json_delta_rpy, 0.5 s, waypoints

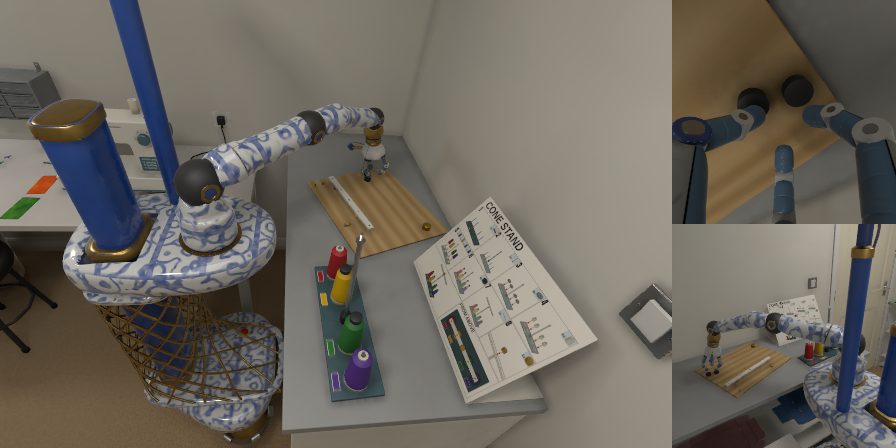R 607 466 892, 19 17 -97, 74 62 25, 37, tips 0 -27 146, 23 13 147, -23 13 146. Base. Camera 274 -671 1603, 13 74 -66, 99 -10 9

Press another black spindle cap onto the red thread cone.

{"arm": {"position": {"x": -24.0, "y": -19.8, "z": -2.0}, "rotation": {"roll": 0.1, "pitch": 0.7, "yaw": -0.2}, "grip": 0.27, "thumb": {"thumb_x": 0.0, "thumb_y": -2.3, "thumb_z": 1.2}, "index": {"index_x": 0.1, "index_y": 0.0, "index_z": -0.1}, "middle": {"middle_x": 0.5, "middle_y": -0.7, "middle_z": 0.3}}, "base": {"forward": 0.3, "left": 0.0, "turn_left": 0.0}}
